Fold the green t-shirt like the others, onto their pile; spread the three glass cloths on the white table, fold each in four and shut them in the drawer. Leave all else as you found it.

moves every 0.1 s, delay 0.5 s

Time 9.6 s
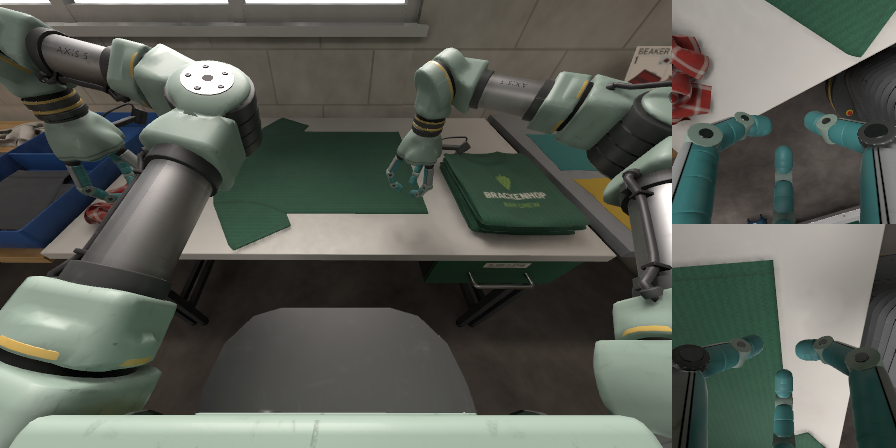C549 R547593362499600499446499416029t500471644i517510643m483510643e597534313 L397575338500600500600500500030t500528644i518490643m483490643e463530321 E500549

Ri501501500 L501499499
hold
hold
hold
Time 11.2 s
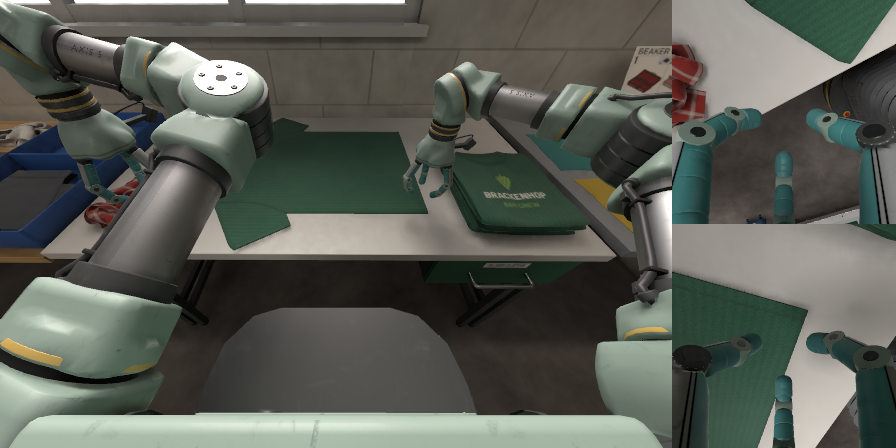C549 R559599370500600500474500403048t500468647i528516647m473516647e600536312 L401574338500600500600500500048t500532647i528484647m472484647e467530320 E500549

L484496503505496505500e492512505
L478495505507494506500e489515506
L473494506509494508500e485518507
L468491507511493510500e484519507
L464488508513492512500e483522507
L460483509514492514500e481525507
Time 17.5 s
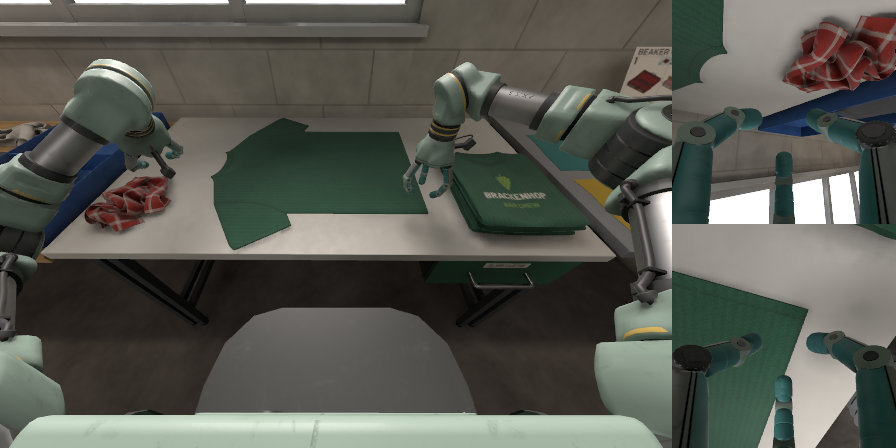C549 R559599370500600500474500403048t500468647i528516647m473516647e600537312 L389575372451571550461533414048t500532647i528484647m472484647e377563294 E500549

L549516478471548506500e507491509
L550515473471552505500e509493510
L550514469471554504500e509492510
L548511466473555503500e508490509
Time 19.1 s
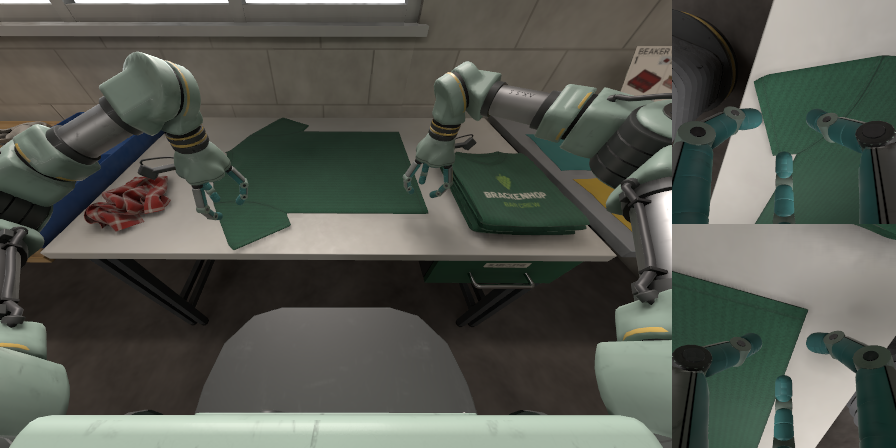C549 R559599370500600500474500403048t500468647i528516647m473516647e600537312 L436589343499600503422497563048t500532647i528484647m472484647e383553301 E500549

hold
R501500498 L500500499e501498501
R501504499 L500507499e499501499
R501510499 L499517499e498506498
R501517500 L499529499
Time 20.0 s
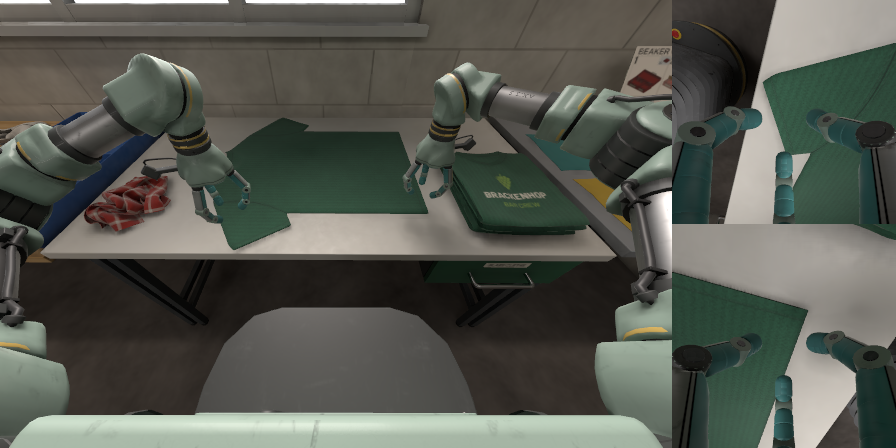C549 R559600370500600500474500403048t500468647i528516647m473516647e600537312 L437590341500600500426500568048t500532647i528484647m472484647e383552301 E500549

R501518499 L499531499
R501513499 L499521498
R501509499 L500513498
R501506499 L500507499
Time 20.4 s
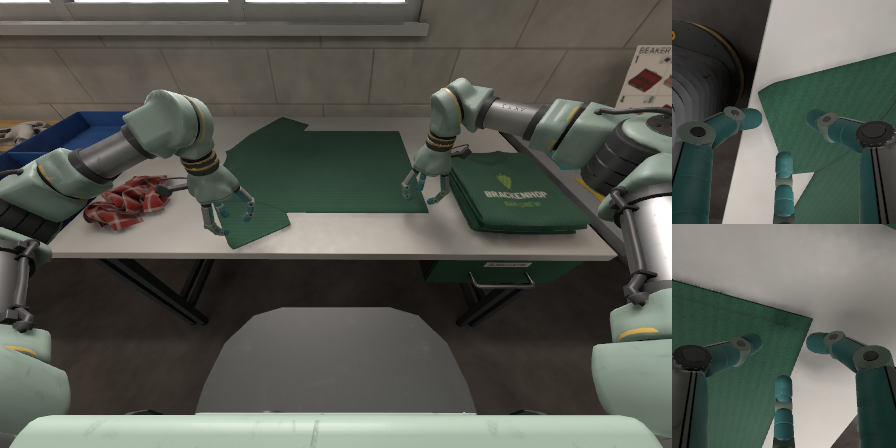C549 R559606370500600500474500403048t500468647i528516647m473516647e600541313 L437602341500600500426500568048t500532647i528484647m472484647e382559300 E500549

R500504499 L500504499
R500503499 L500503499
R500503499 L501502499
hold
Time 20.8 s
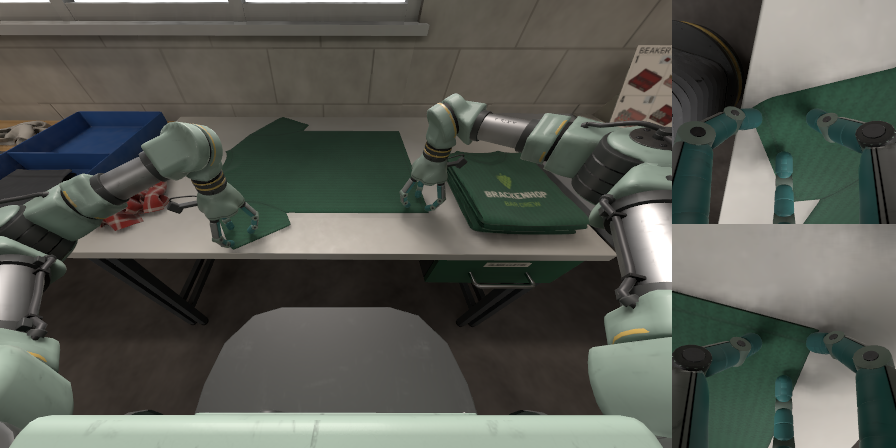C549 R560613371500600500474500403048t500468647i528516647m473516647e600545313 L436613341500600500426500568048t500532647i528484647m472484647e382567298 E500549

hold
Rt500501500 Lt500499500i499500500m501500500
Rt500505500i496498500m504498500 L500501500t500494500i495502500m504502500
R499502499
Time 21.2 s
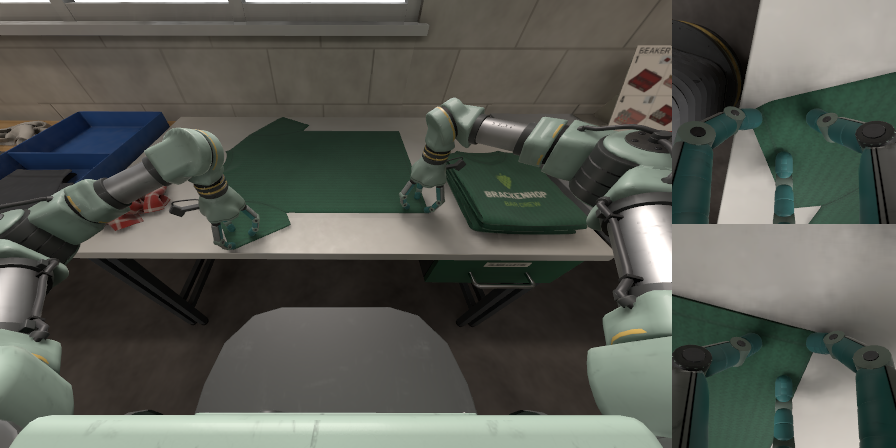C549 R560614371500600500474500403048t500468647i528516646m473516647e600546313 L436614341500600500426500567048t500532647i528484647m472484647e382569298 E500549

R499502500t500505500 L500501501t500495500m504502500
Rt500505500i496498500m504498500 Lt500495500i496503500m504502500e505506502
R499502500t500505500m504498500 L501501501t500495500i496503500m504502500
Rt500505500i497498500 Lt500495500i496503500m504503500
R499502500t500505500i497498500m504498500 Lt500495500i496502500m504503500
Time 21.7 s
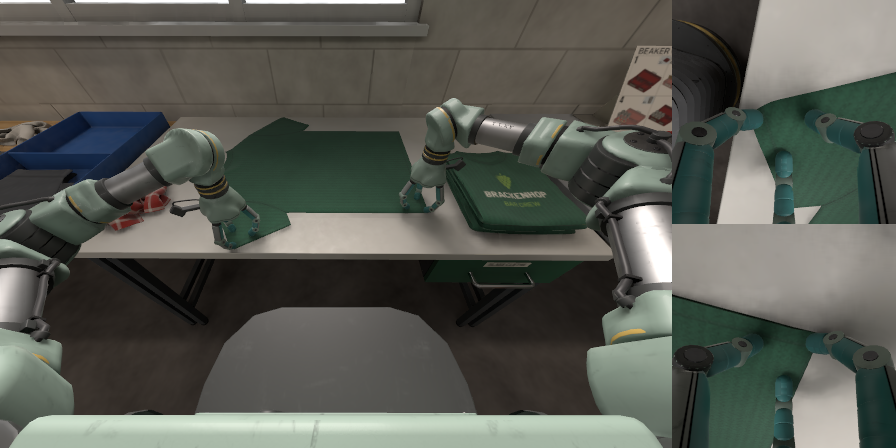C549 R560614371500600500474500403044t500471647i527515646m474515646e600546314 L436615341500600500426500567043t500529647i526485647m474485646e382569298 E500549

Rt500504500i497498500m503498500 L501501500t500495500i496502500m504503500
R499502500t500504500i497498500m503498500 Lt500495500i496502500m504502500
Rt500504500i497498500m503497500 L501501501t500495500i496502500m504502500
R499502500t500504500i497498500m503498500 Lt500495500i496502500m504502500
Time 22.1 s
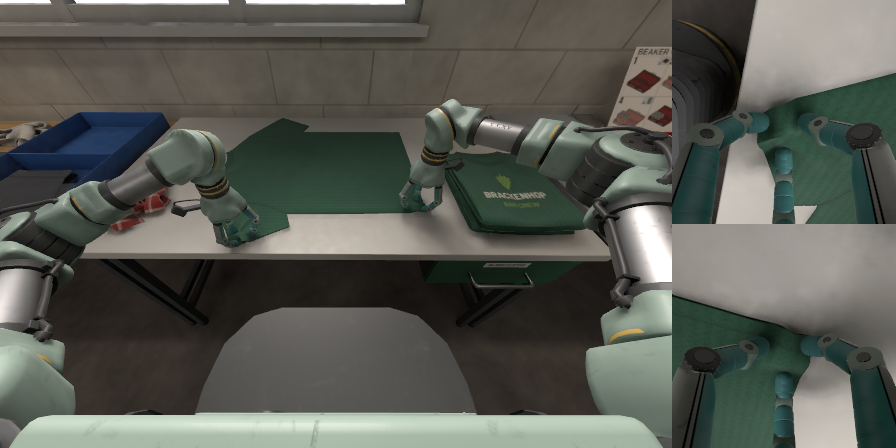C549 R559615372500600500474500403034t500476646i522513646m478513646e600547314 L436615342500600500426500568032t500523647i521488646m478487646e383571298 E500549

Rt500504500i497498500m503498500 L500501501t500495500i496502500m504502500
R499502500500500500500t500504500i497498500m503498500 L500501501t500495500i496502500m504503500
Rt500504501i497498501m503498501 Lt500495500i496502500m504503500
R499501500t500504501i497498501m503498501 L501501501t500495500i496503500m504503500
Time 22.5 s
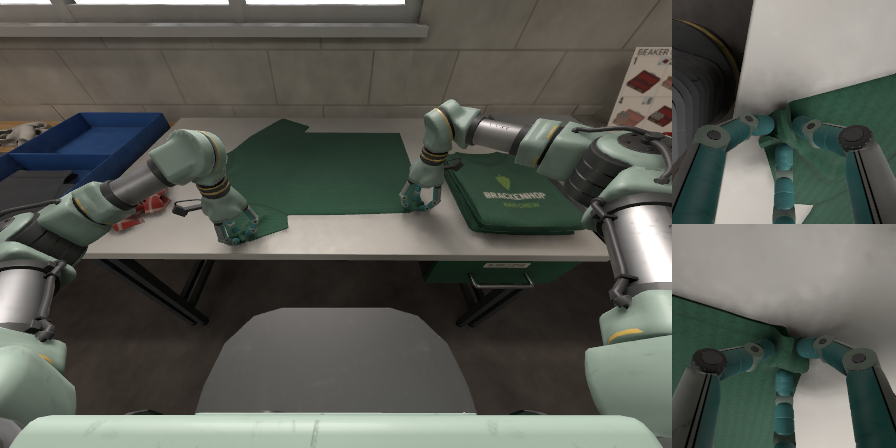C549 R559615372500600500474500403026t500481646i519511646m481511646e599547314 L436615342500600500426500568021t500517647i516491646m482490646e383571299 E500549

R499502500t500504500i496498500m504497500 Lt500495500i496503500m504503500
R499502500t500506500i495497500m505497500 L501501501t500495500i496503500m505503500
R499502500t500506500i495497500m505497500 Lt500499499i495504499m505504499
Rt500505500m505497500 Lt500500499i494505499m506504499
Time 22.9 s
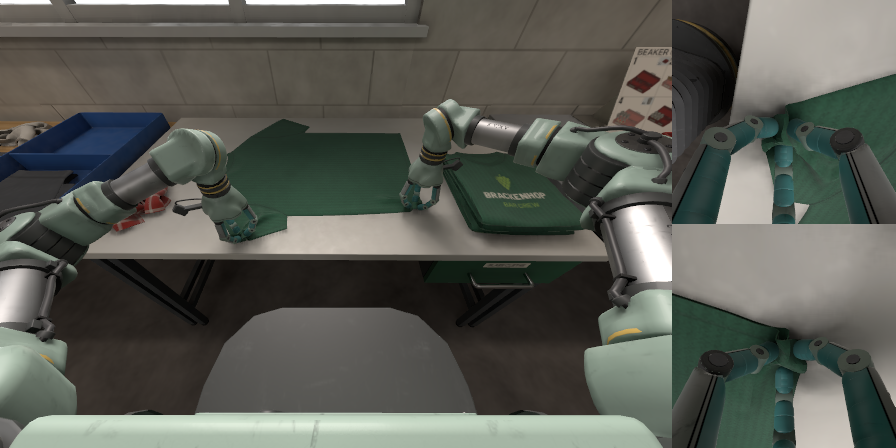C549 R559615372500600500474500403017t500487646i515509646m484509646e599547315 L436615343500600500426500567010t500510647i512493647m487492647e383571299 E500549

Rt500506499i495497499m505496499 Lt500491495i490507494m510507494
Rt500501499i494496499m506496499 Lt500477487i475515481m525515481
Rt500503498i497498498m503498498 Lt500466476i464521464m536521465
Rt500516491i482489488m519488488 Lt500464473i462523459m538523460
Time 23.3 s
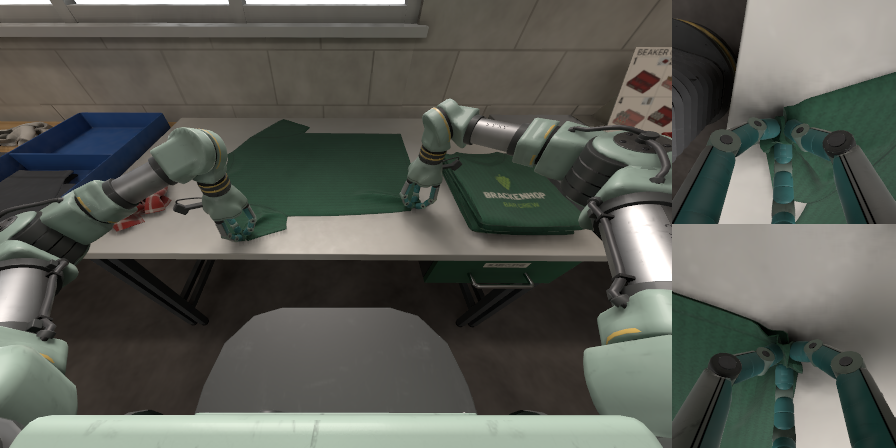C548 R558615373500600500474500403008t500492647i512507647m488507647e598547315 L437615344500600500426500567006t500508648i510493648m489493648e384571299 E500549

Rt500528481i468482473m532481473
Rt500535472i461477459m539477459
Ri461477460m538477460
Rt500534473 L500500499
R500497498i462477461 L500495499
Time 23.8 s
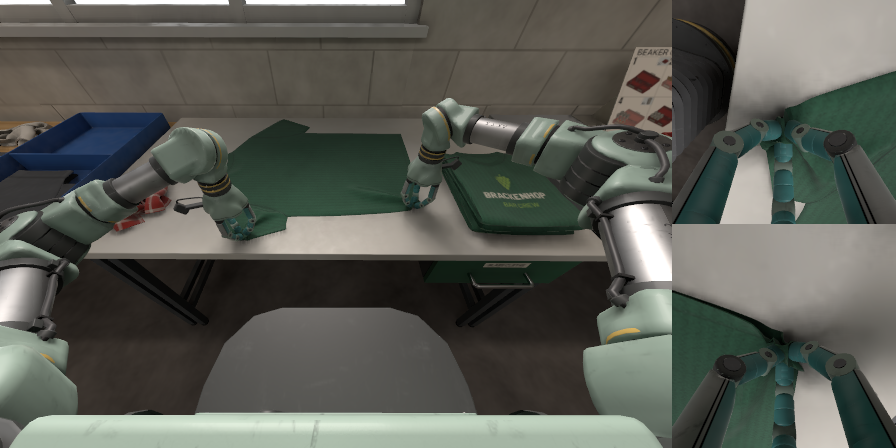C549 R558615373500600500474500403005t500493648i510506648m490506648e598547315 L437615344500600500426500567003t500508647i508494647m491494647e384571299 E500549

R500492497 L500489498
R501487494 L500479495
R501482489 L500470491
R502483480 L499468483
R502486474 L498470478
R502490473 L498476477
R502493477 L499482481
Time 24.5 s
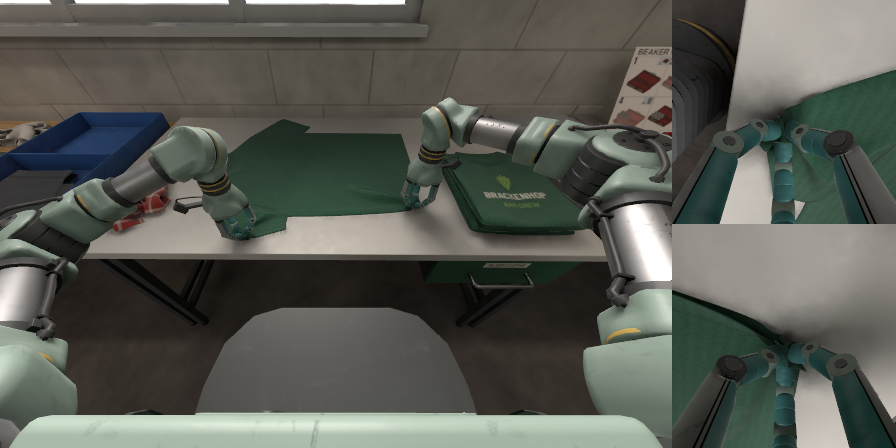C549 R558614372500600500474500403002t500494647i509506647m492506646e598546314 L437614343500600500426500568002t500507647i508494647m491494647e384569299 E500549

R502496485 L499488487
hold
hold
R500498498
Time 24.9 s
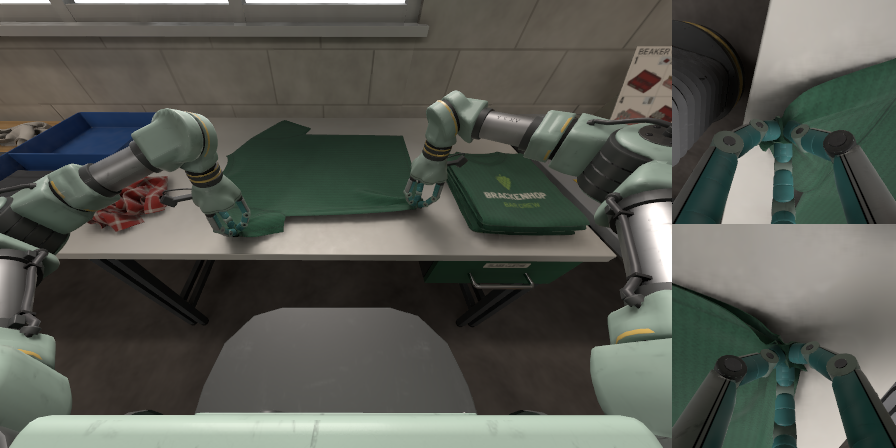C549 R558610368500600500474500403002t500494647i509506647m492506646e602543312 L436605339500600500426500568002t500507647i508494647m491494647e381563298 E500549

hold
hold
L500499499
hold
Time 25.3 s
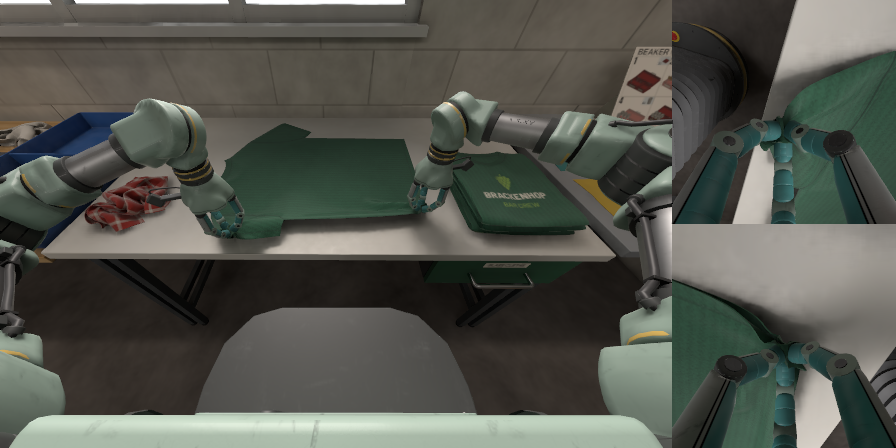C549 R559609362500600500474500403002t500494647i509506647m492506646e606542309 L436601335500600500426500567002t500507647i508494647m491494647e379559297 E500549

R501499499 L499499500
hold
hold
L500499499
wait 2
R500499492 L500498492
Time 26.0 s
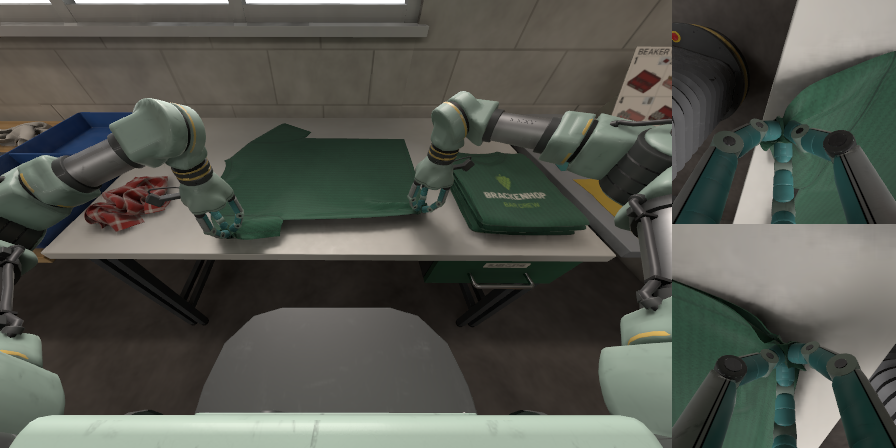C549 R559608362500600500474500403002t500494647i509506647m492506646e606542309 L436601335500600500426500568002t500507647i508494647m491494647e379559297 E500549

R500499485 L499496485
R500499474 L499494475
R499498466 L499492467
R499498461 L499491462
R499498459 L498490460e490493487
R499498458 L498491460
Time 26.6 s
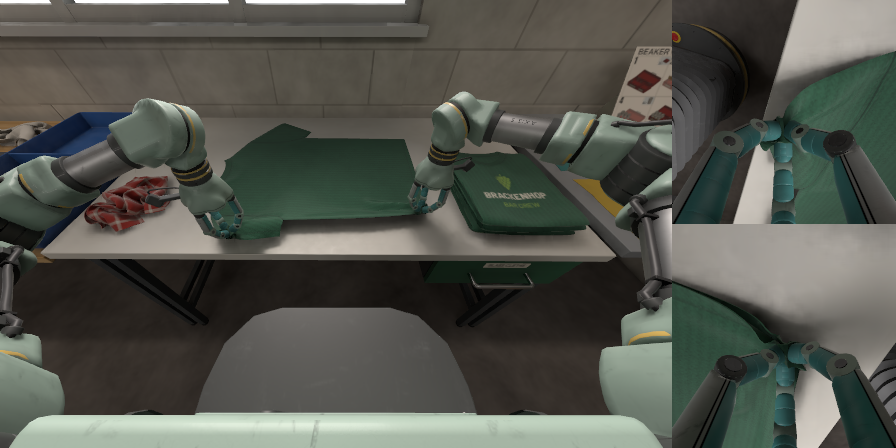C549 R559609361500600500474500403002t500494647i509506647m492506646e606542309 L436601334500600500426500568002t500507647i508494647m491494647e379559296 E500549

R499499458 L498491460
R498498458 L499491460
R498498458 L499491459
R499498458 L498490460
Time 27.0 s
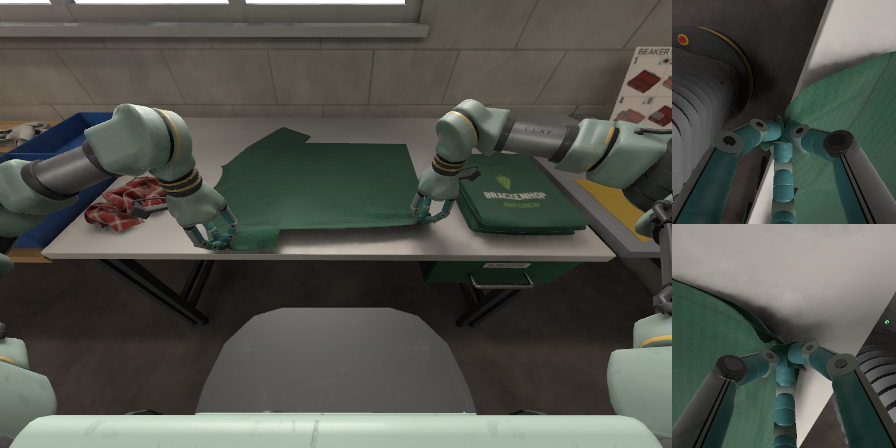C549 R559608351500600500474500403002t500494647i509506647m492506646e611542305 L435599324500600500426500568002t500507647i507494647m491494647e375556293 E500549

R499499459 L498491461
R499499464 L498492469
R499499472 L499494479
R500499483
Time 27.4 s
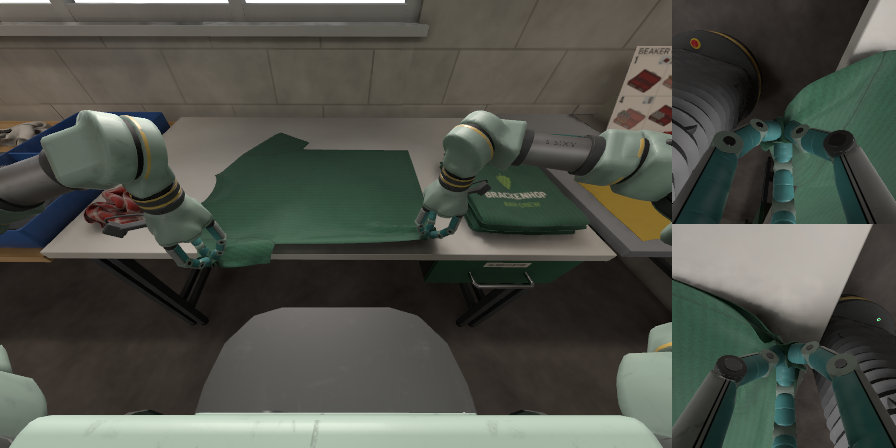C549 R558608338500600501474501403002t500494647i509506647m492506646e617543301 L435596311500600500426500568002t500507647i507494647m491494647e371553288 E500549

R500499491
hold
hold
hold
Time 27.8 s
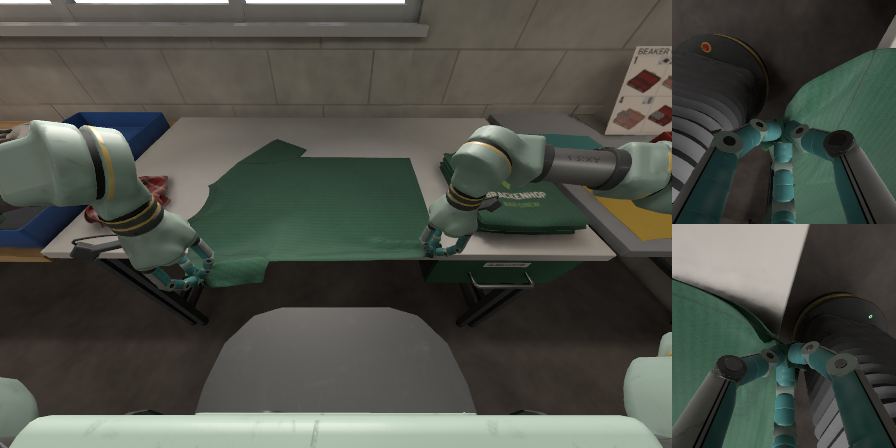C549 R558608326500600501474501403002t500494647i509506647m492506646e621543297 L434593300500600501426500568002t500507647i507494647m491494647e368549283 E500549

hold
hold
R500497501499500500500 L501495504
R500495503 L501490509
R500493506497500500500 L501484518
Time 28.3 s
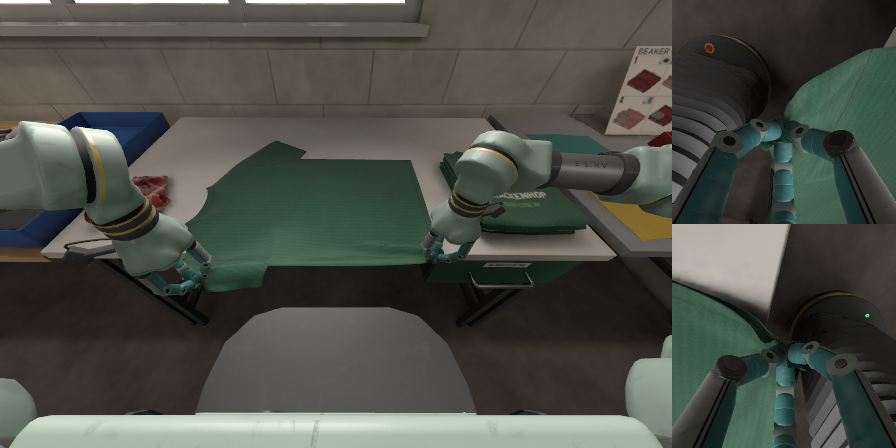C549 R558608322500600500474500403002t500494647i509506647m492506646e622544295 L434593299500600500426500568002t500507647i507494647m491494647e368549282 E500549

R500491508496500500500 L501479524
R500490510495500500500 L501478529
R500490511495500501500 L501478532500500501500
R500491512495500501500 L501480534e512485515
R500493512495500500500 L502482535
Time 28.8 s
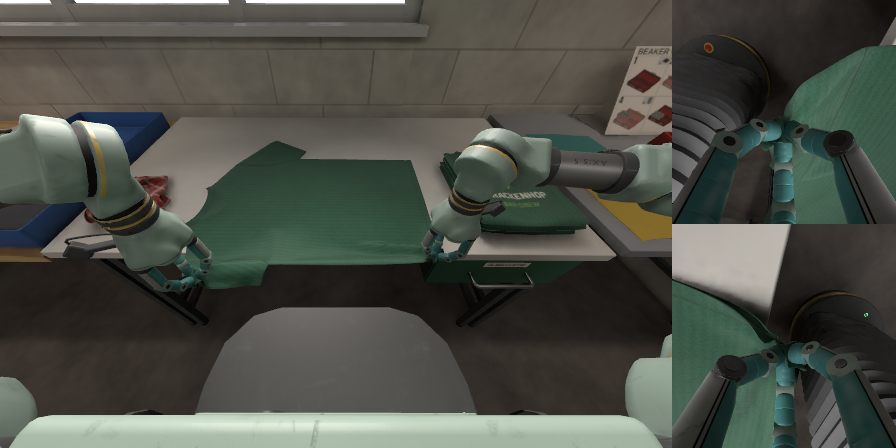C549 R557607323500600499474499403002t500494647i509506647m492506646e622543296 L434591301500600500426500568002t500507647i507494647m491494647e368548283 E500549

R500494513495500500500 L502485536
R500496513494500500500 L501488537
R500496514494500500500 L501489537e513493515
R500496514494500500500 L501490537e514492515
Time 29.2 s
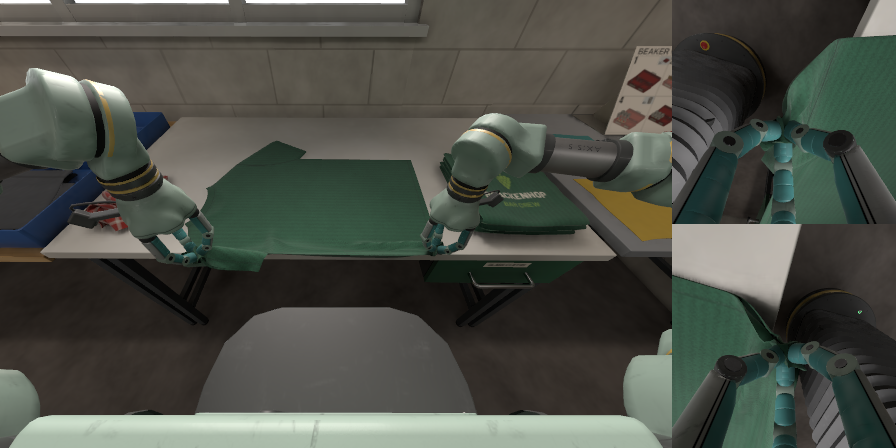C549 R557604326500600494474494404002t500494647i509506647m492506646e620542297 L434585310500600500426500567002t500507647i507494647m491494647e371544286 E500549

R501496514494500500500 L501491538
R501497514494500500500 L501492538
R501497513494500500500 L501493538
R500498513494500500500 L501495537
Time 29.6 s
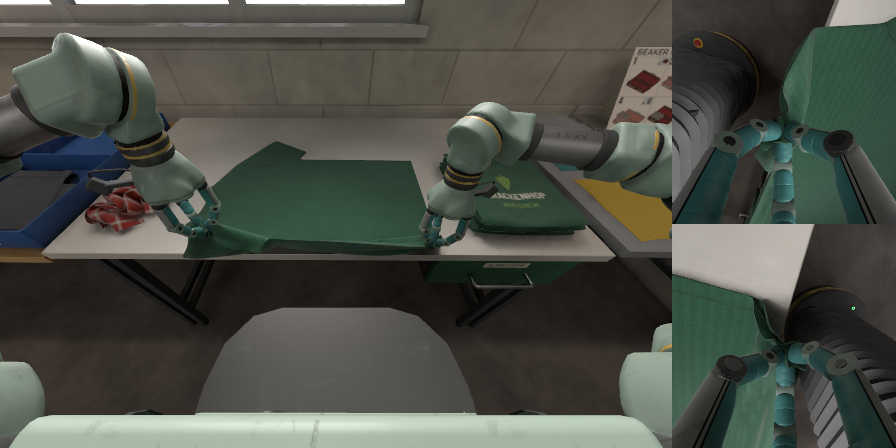C549 R557603331499599487474488404002t500494647i509506647m492506646e617541300 L435581322499600499426500567002t500507647i507494647m491494647e374541291 E500549

R500498511495500500500 L500496532
R500499509496500500500m537477461 L500497525
L500498515
R501498502
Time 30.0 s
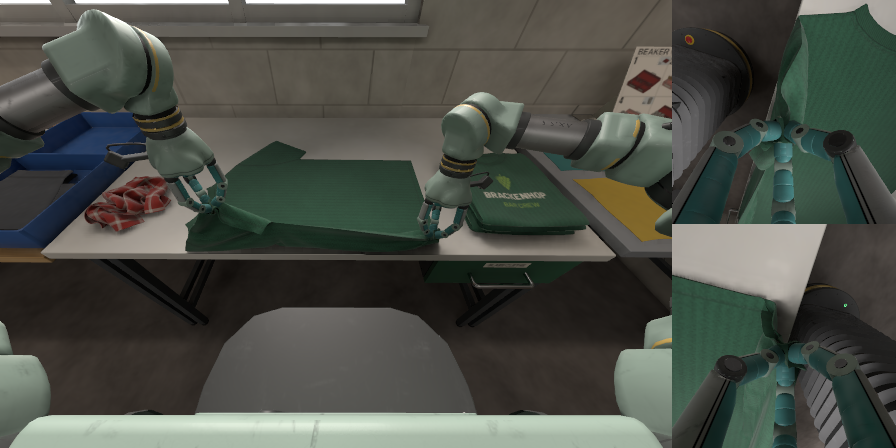C549 R557602335499598480474481405002t500494647i509506647m492506646e614539303 L435578335499600499426500568002t500507647i507494647m491494647e379538296 E500549

hold
hold
R500499499
hold
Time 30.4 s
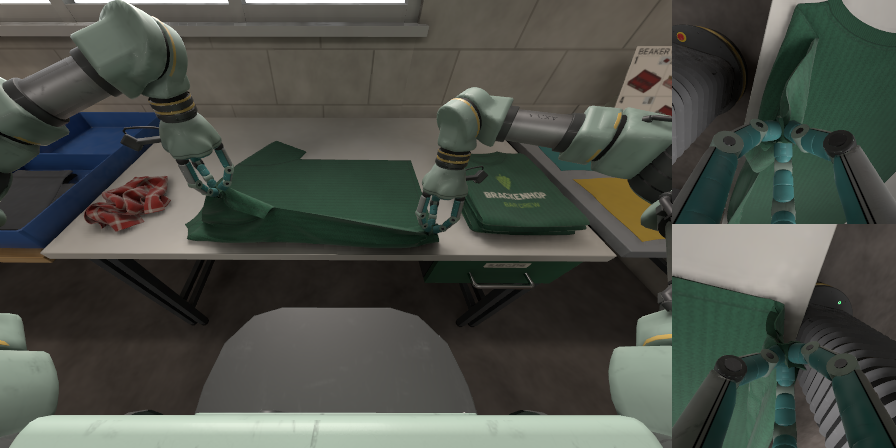C549 R557602339499597475474475407002t500494647i509506647m492506646e610539306 L435578345499600499426500568002t500507647i507494647m491494647e384538300 E500549

hold
hold
R500499498 L500498498
R500499496 L500498497 B502500500
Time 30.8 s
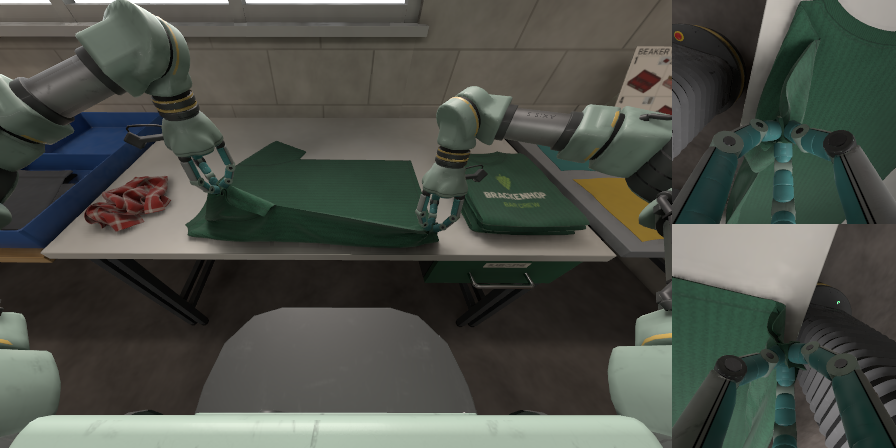C549 R558602339499597474474475407002t500494647i509506647m492506646e609539306 L435578346499600500426500568002t500507647i507494647m491494647e385539302 E500549

R500499495 L500498495 B504500500
R500499494 L500499493 B506500500
R500499492 L500499491 B507500500
R500499489 L500499489 B508500500
R501499486 L500498487 B509500500
R500499485 L500498485 B511500499
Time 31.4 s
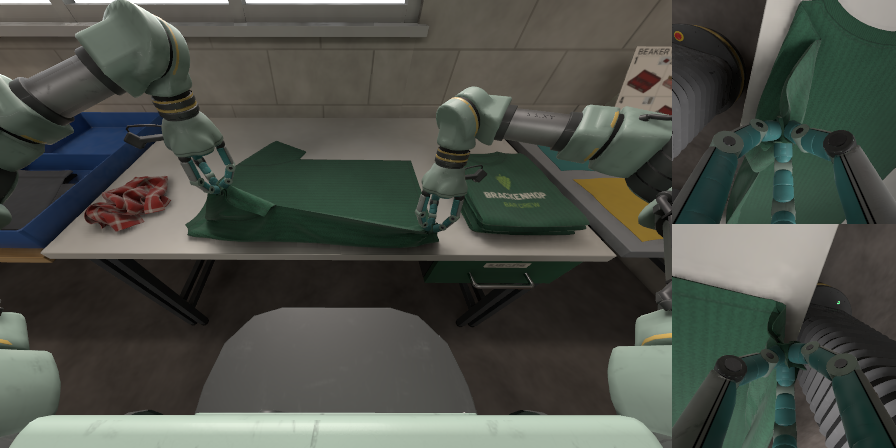C549 R557602339499597474474475407002t500494647i509506647m492506646e609539306 L435577346499600500426500568002t500507647i507494647m491494647e385539302 E500549

R500499484 L500498484 B512500499
R500499483 L500499483 B513500500
R500499481 L500499481 B514500500
R500498480 L500499479 B515500500
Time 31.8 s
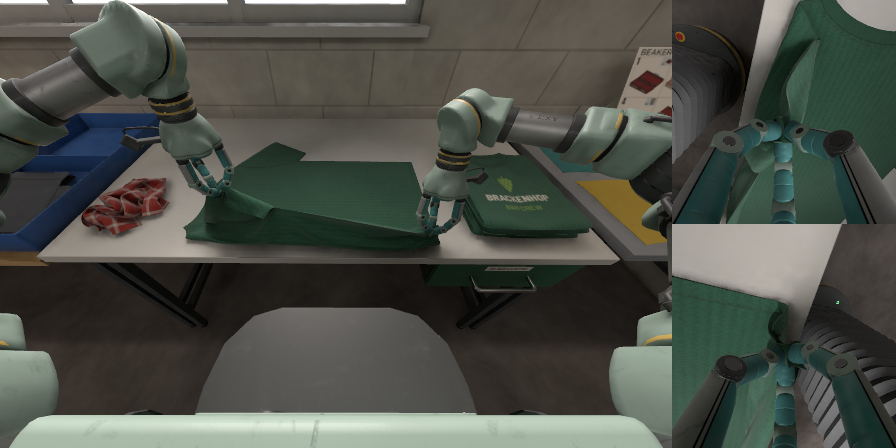C549 R557602337499597474474475407002t500494647i509506647m492506646e611539305 L435578344499600500426500567002t500507647i507494647m491494647e384538300 E500549

R500499479 L500499478i463524460 B516500500
R500499478 L500499478 B517500500
R500499477 L500498478 B517500500
R500499477e506500494 L500499477 B517500500
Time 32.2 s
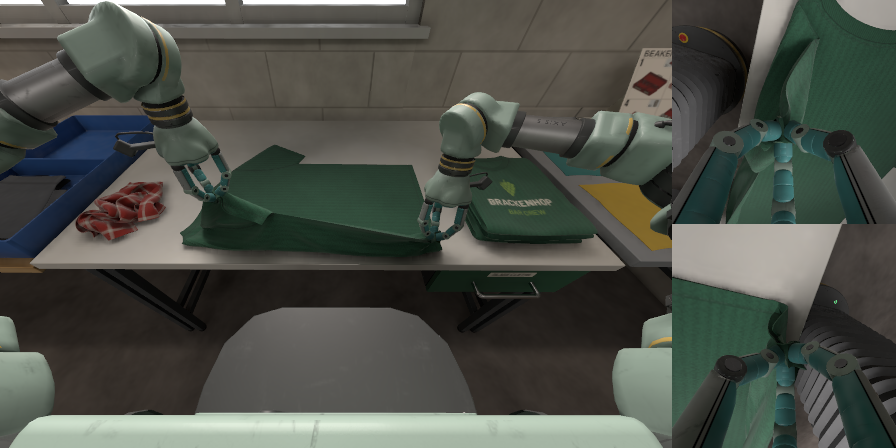C549 R557602332499597474474475407002t500494647i509506647m493506646e613539303 L435577339499600500426500567002t500507647i507494647m491494647e382538298 E500549

R500499477e506500494 L500498476 B517500499
R500498477e506500494 L500499476 B517500499
R500498477e506501494 L499498477 B516500500
R500498477 L499499478 B516500500
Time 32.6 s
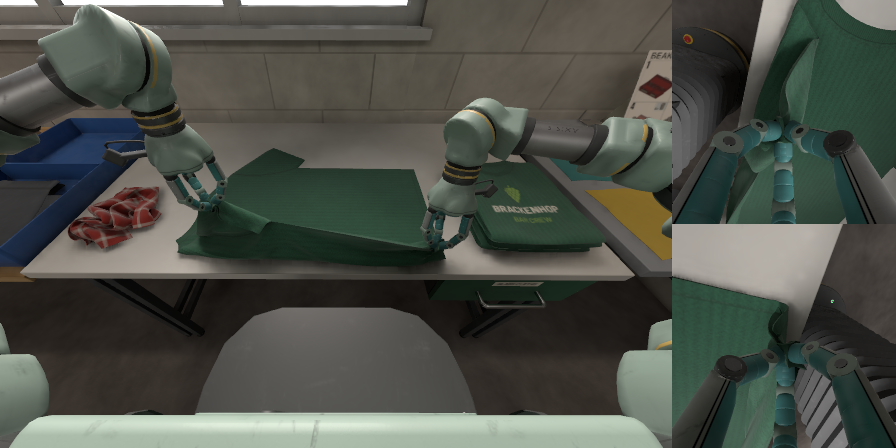C549 R557602326499597474474475407002t500494647i509506647m493506646e616540301 L435577333499600500426499567002t500507647i507494647m491494647e379537295 E500549

R500499478 L500499478 B516500500
R500499479 L500499479 B515500500
R500500481499500500500 L500499480 B514500500
R500499481 L500498481 B513500499
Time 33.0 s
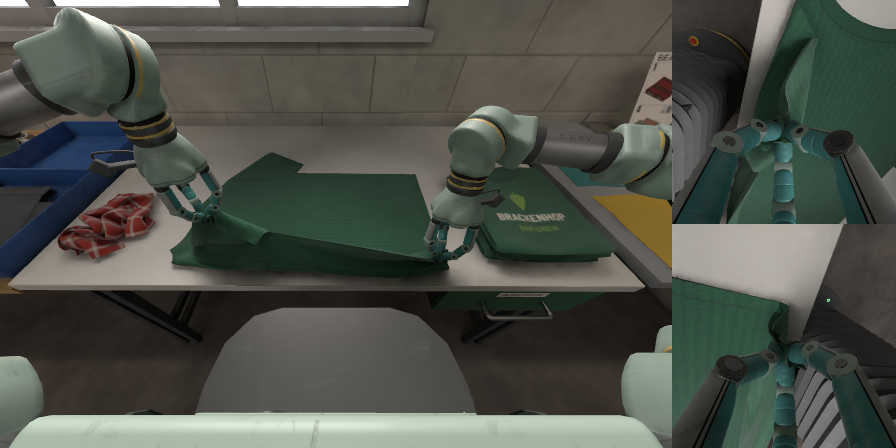C549 R557602318499597474474475407002t500494647i509506647m493506646e619540299 L435578325499600500426499567002t500507647i507494647m491494647e376536292 E500549

R500499482 L500498482 B512500499
R500499484 L500499484 B511500500
R500499485 L500499485e497503497 B510500500
R500499487 L500499487 B509499500
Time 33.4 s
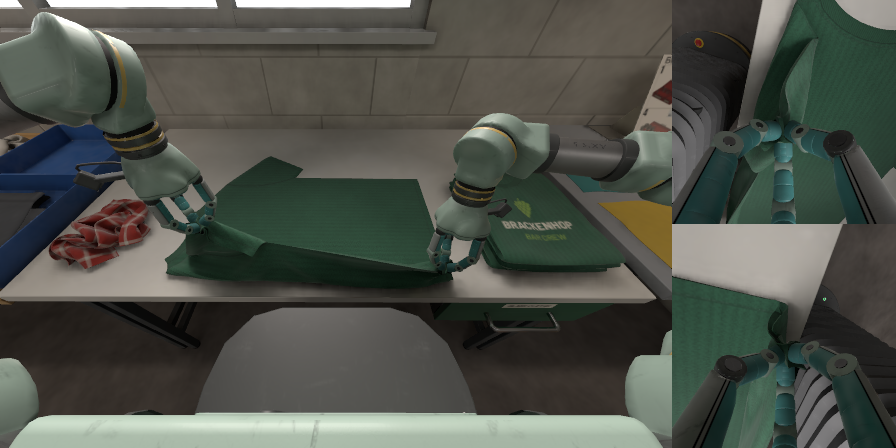C549 R557602311499597474474475407002t500494647i509506647m493506646e621541296 L435578318499600500426500567002t500507647i507494647m491494647e374535289 E500549

R500499489 L500498489 B507500500
R501499491 L500498491 B505500500
R500498493 L500498493 B504500500
R500498495 L500499494
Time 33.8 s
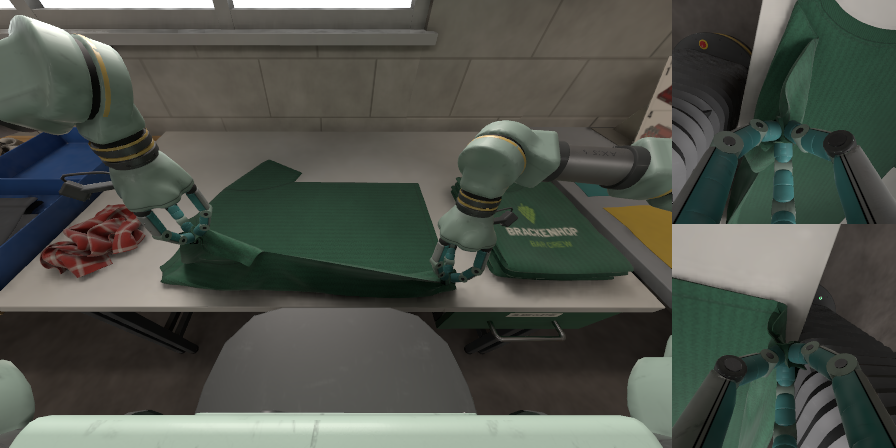C549 R557602306499597474474475407002t500494647i509506647m493506646e622542295 L435578313499600500426499567002t500507647i507494647m491494647e372535287 E500549

hold
R500499498 L500499498
hold
hold
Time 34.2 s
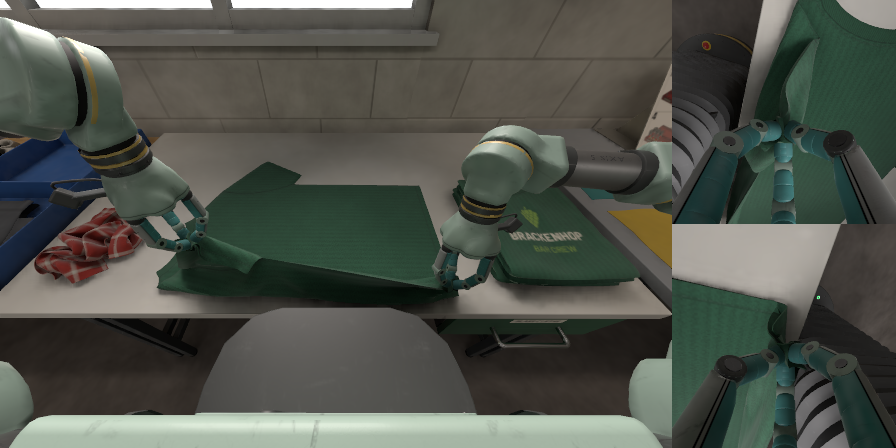C549 R557602303499596474474474407002t500494647i509506647m493506646e623542293 L435577310499600500426500568002t500507647i507494647m491494647e371535285 E500549

hold
R500500501499500500500 L500500505
R500500504498500500500 L500502512499500500500
R500501507497500500500 L500506521498500500500
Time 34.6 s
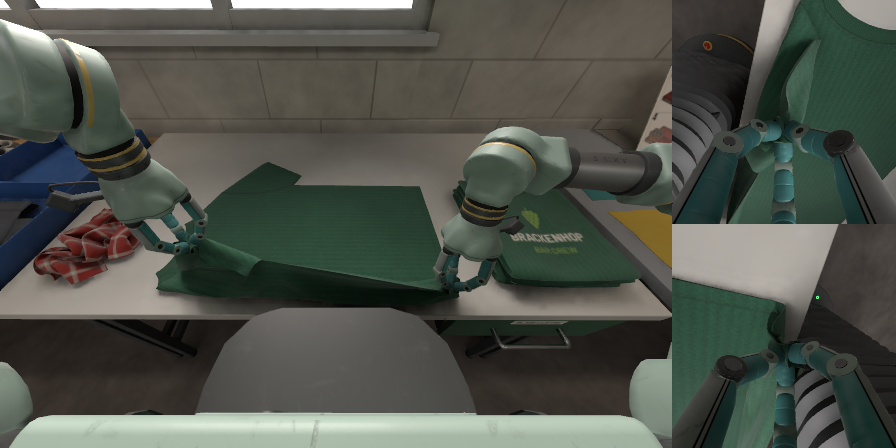C549 R557602302499596474474474407002t500494647i509506647m493506646e624542293 L435578309499600500426500567002t500507647i507494647m491494647e371535285 E500549

R500502510496500500500 L500509528497500500500
R500504511496500500500 L500513532497500500500
R500504512495500500500 L500515534496500500500
R500505511495500499500 L499517533497499500500
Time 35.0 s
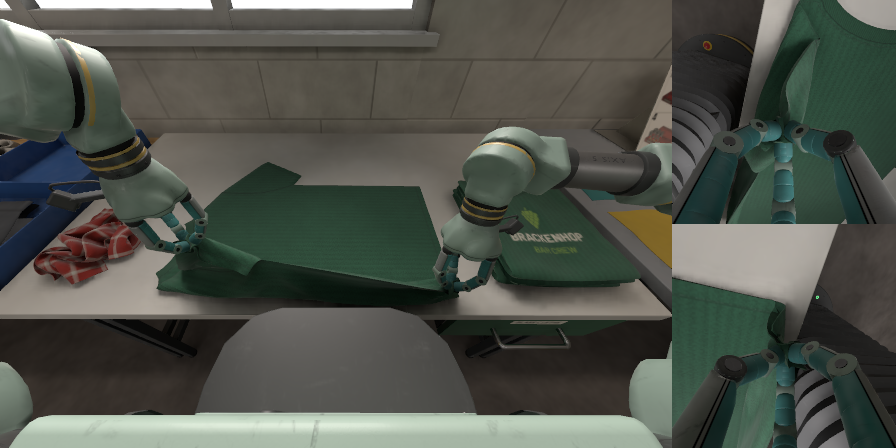C549 R557602302499596473474474407002t500494647i509506647m493506646e624542294 L435578310499600500426500568002t500507647i507494647m491494647e371535285 E500549

R500505511495499499500 L500519532496499500500
R501506510495500499500 L500521531495499500500
R501506510495500500500 L500522529493500500500
R500507509495500500500 L500525528490500500500
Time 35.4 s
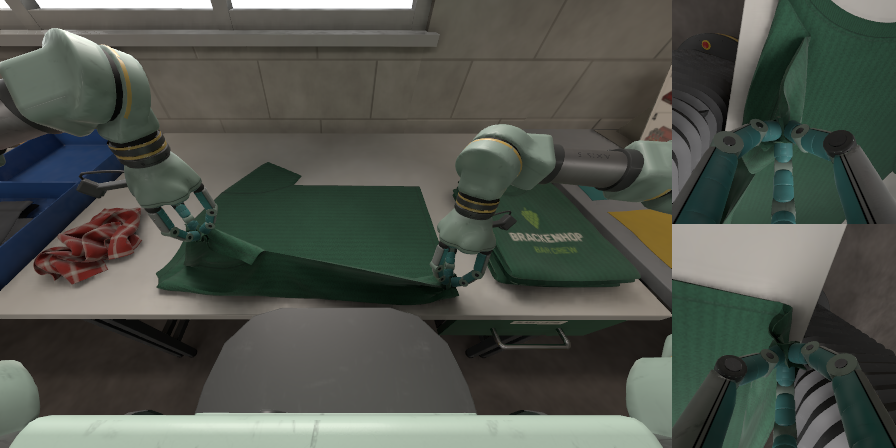C549 R557603306499595469474470408002t500494647i509506647m493506646e622542295 L435581319500600496426502567002t500507647i507494647m491494647e374538289 E500549

R500507509495500500500 L500527525489500500500
R500507508496500500500 L500530523488500500500
R500508507496500500500 L500531521488500500500
R500508506496500500500 L500532520488500500500
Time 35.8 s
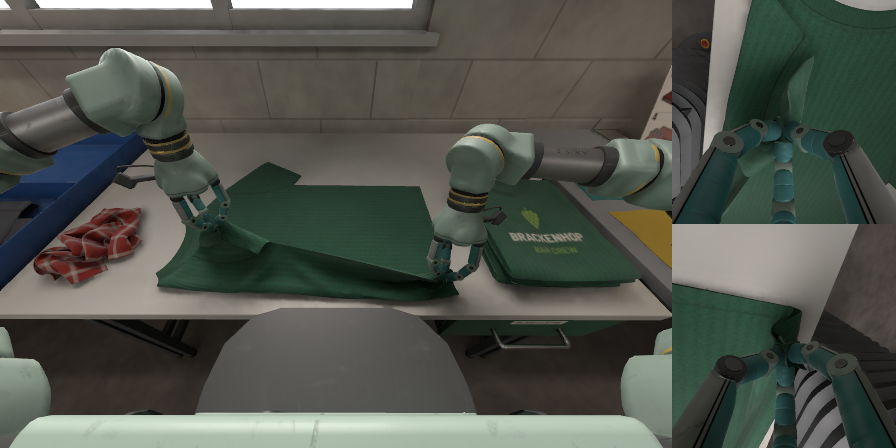C549 R557605309500593463474465410002t500494647i509506647m493506646e620543298 L435588329500600490426506567002t500507647i507494647m491494647e378542295 E500549

R500508505496500500500 L501532517489500500500
R500507504496500500500 L501528514491500500500
R500505503 L500522510493500500500
L500513505
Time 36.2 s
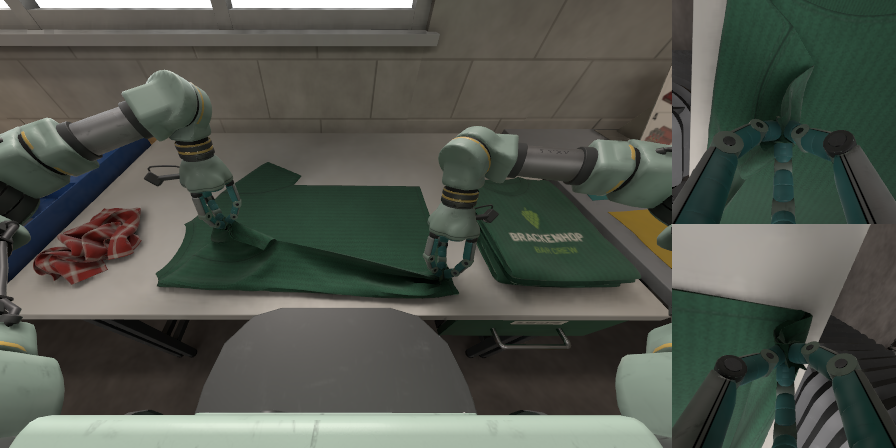C549 R557608312500591458474460412002t500494647i509506647m493506646e617544300 L435597337500597477426515565002t500507647i507494647m491494646e383547301 E500549

L500506501498500500500
hold
hold
hold
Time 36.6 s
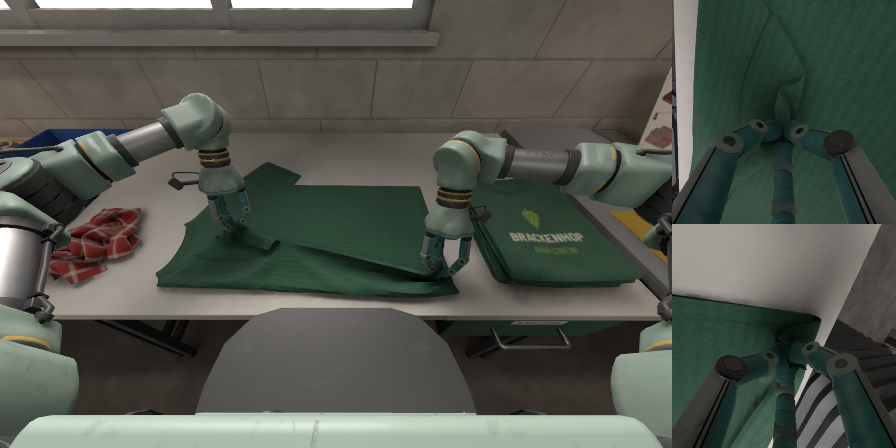C549 R557611314500589454474456414002t500494647i509506647m493506646e615546302 L435607343500594465426523563002t500507647i507494647m491494646e390553307 E500549

hold
hold
R501499500t500529477i465479466m533479467 L500498500t500470478i467522466m534520467
R501498501t500509491i483489486m515489487 L500498501t500490491i485511485m516510486
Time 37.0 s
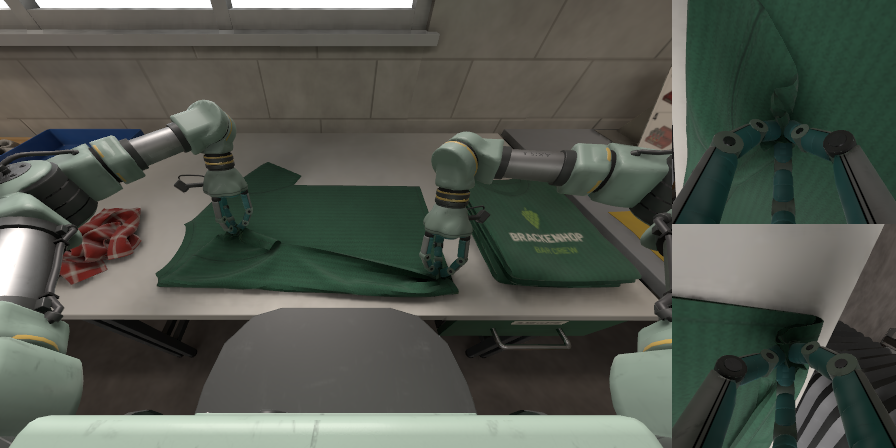C549 R557611314500589453474455414002t500494647i509506647m493506646e615546303 L435610344500593463426525562002t500507647i507494647m491494646e392555309 E500549

R501498503t500483499i509504498m489504499 L500497503t500515499i510496498m491496498
R501497505t500475500i518510500m480510501 L500497504t500524500i520491500m481490500
R502497506t500473501i522513501m477513502 L500496505t500526501i523488502m478488502
R502496506t500485501i515509502m484510502 L500496505t500515501i516491502m484491502
R502495506t500496500i506503500m494504500 L500495505t500504500i506497500m494497501
R501495506i500500501m500501500 L500495505t500499500i500499500m500500501
R501495506t500502500m502499500 L500495505t500498500i499501500m501501500
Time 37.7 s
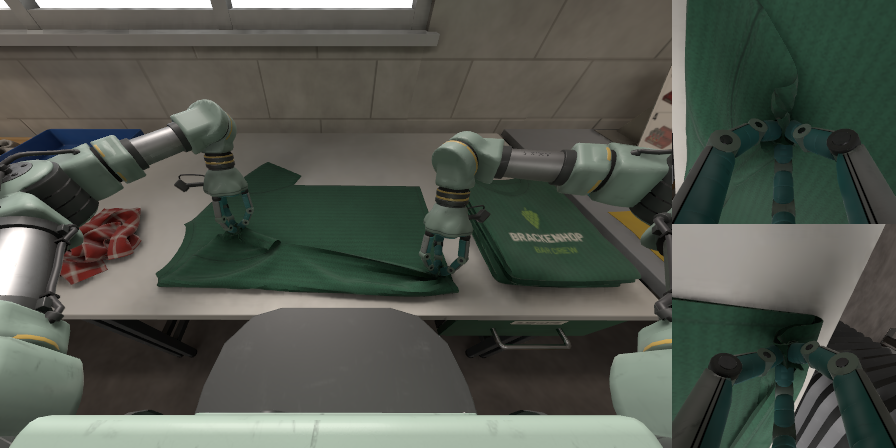C549 R557611315500589454474455414004t500491645i509505645m491505644e615546303 L435609344500593463426525562005t500510645i509494645m491494644e393555309 E500549

R501496506 L500495505
R501496506 L500495506
R501496505 L500496506
R501496504 L500496505
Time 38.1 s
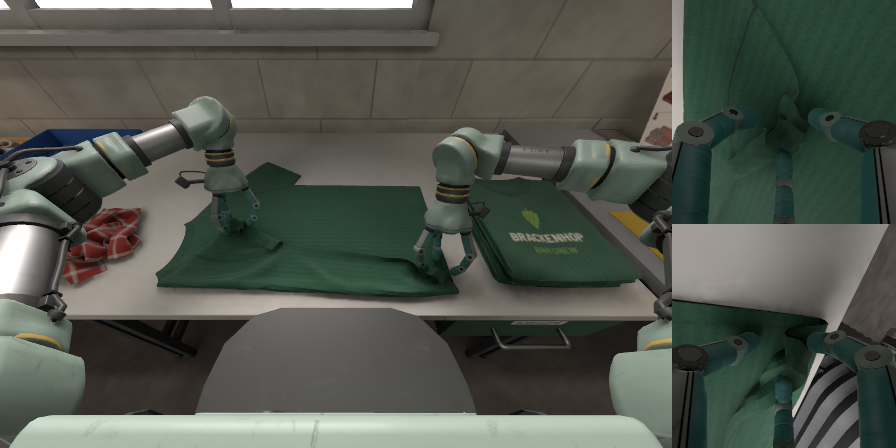C549 R558610317500589454474455414051t500466646i529516646m471517647e614545303 L435609346500593462426525562051t500534647i529483647m471483646e394554310 E500549

R501496503 L500497503
L500497502
L500498500
hold
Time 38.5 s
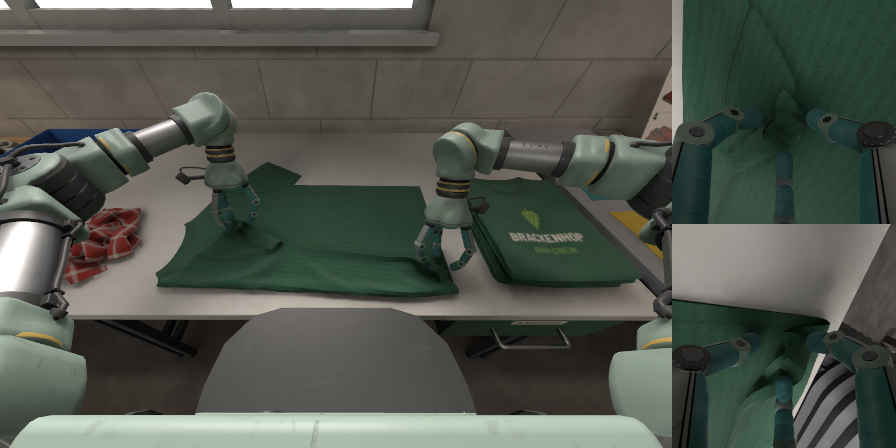C549 R558609320500589453474455414048t500468646i528516647m472516647e613544304 L435607348500593462426525562048t500532647i528484646m472484647e396553311 E500549

hold
R500495506503500500500 L500494503503500500500
R500490513507500500500 L500490508506500500500
R501483524513500500500 L500483515510500500500
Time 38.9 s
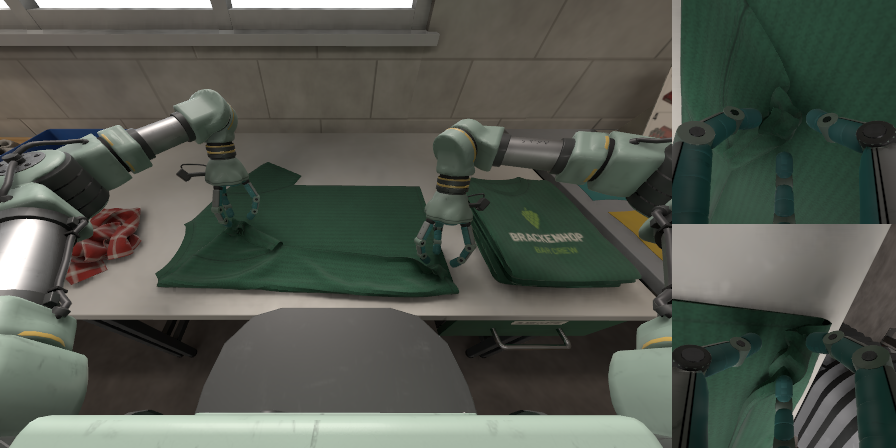C549 R559608321500589453474455414048t500468646i528516647m473516647e613544304 L435607350500593462426525562048t500532647i528484646m472484647e397553312 E500549

R501478532517500500500 L500479520513500500500
R502475537520500500500 L499475524516500500500
R502473540522500500500 L500474526517500500500
R502473540522500500500 L500474526518500500500
R502474539522500500500 L500475525517500500500
